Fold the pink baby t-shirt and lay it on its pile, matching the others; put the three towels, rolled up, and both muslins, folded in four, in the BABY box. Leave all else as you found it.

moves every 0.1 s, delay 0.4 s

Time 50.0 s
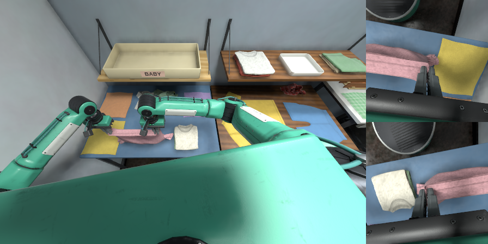C560 R464651324500600492400500500004e556612331 L400652322500600493400500501003e357609245

R500464499505500499500e493460516 L499462498505500500500e491480501
R501464500505500500500e494458514 L499462498505499501500e490476501
R501463500505500500500e495458512 L499461499505500501500e491477501
R501466500505500500500e494456510 L499464499506500500500
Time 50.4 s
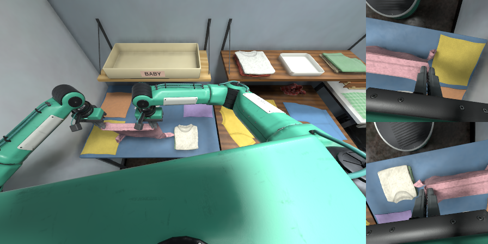C560 R463635324499600496400499500004e554596340 L399637323500600497400500501003e350597247

R501480499503500500500e496471506 L500478499
R501493499 L500491498
hold
hold
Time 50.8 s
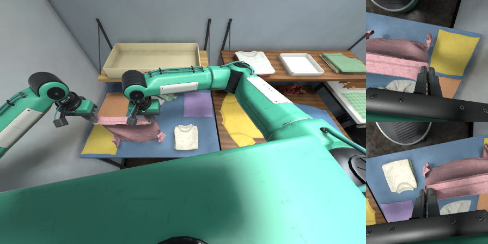C560 R463620325500600504400500500004e552578346 L399621323500600504400500501003e346588247

R502499499
hold
hold
R502500499
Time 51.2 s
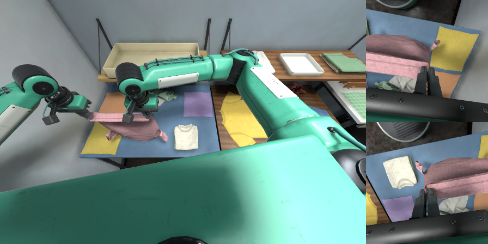C560 R463614325500600507400500500004e551570348 L399616323501600507400501501003e345585246

hold
hold
hold
hold
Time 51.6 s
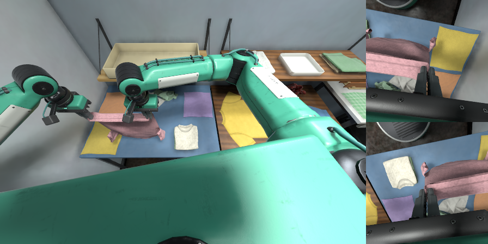C560 R463614324500600507400500500004e551570348 L398615323501600507400501501003e345585246

hold
hold
hold
hold
